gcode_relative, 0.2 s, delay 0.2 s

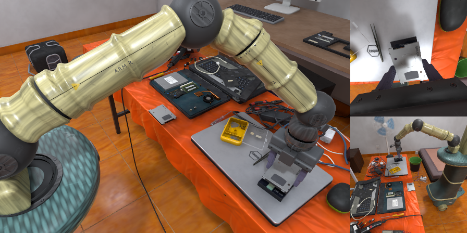R 613 -229 803, 0 0 -100, 15 -99 0, 69. Camera 144 -387 1345, 43 62 -65, 82 -58 0

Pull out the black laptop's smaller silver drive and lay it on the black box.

G91 G1 X0.0 Y0.0 Z0.0 A0.0 B0.0 C0.0 S59.3
